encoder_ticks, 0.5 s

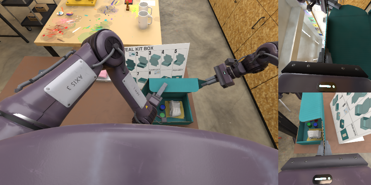R joints 84 71 -103 82 -65 40 9, 458 -339 204, -4 65 -76, 100 7 1, 2. L joints 87 -20 -146 102 -49 -114 -84, 407 -112 250, 83 -54 18, 21 1 -98, 3. Torso joints 829. Base. Camera 118 -1 739, 45 2 -89, 5 -100 0
3001,2854,879,2976,1310,2507,2153,2,3033,1817,382,3214,1495,747,1089,3,829,0,0,2048

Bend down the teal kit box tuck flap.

2926,3013,934,3169,1491,2396,2429,0,3126,1881,493,3339,1421,930,1196,0,829,0,0,2048
